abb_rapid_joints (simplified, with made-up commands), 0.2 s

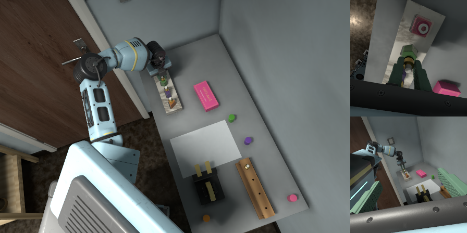R joints 75 31 -22 121 -64 65 -21, 379 -50 442, -15 99 -7, 99 15 -2, 110. L joints 73 121 -93 87 -64 56 79, 108 750 96, -1 0 -100, 84 54 -1, 20. Torso joints 439. Base. Camera 365 127 1171, -14 36 -92, 99 11 -11
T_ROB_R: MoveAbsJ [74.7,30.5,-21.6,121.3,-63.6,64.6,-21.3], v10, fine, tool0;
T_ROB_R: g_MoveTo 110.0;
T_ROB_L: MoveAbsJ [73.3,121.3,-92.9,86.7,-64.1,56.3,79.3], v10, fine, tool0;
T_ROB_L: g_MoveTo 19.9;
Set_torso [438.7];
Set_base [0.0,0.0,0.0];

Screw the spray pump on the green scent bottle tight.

T_ROB_R: MoveAbsJ [74.5,30.5,-21.5,121.3,-63.6,64.6,-21.4], v10, fine, tool0;
T_ROB_L: MoveAbsJ [78.1,121.4,-94.4,86.6,-67.1,58.4,52.3], v100, fine, tool0;
T_ROB_L: g_MoveTo 9.9;
Set_base [-0.1,0.0,0.0];
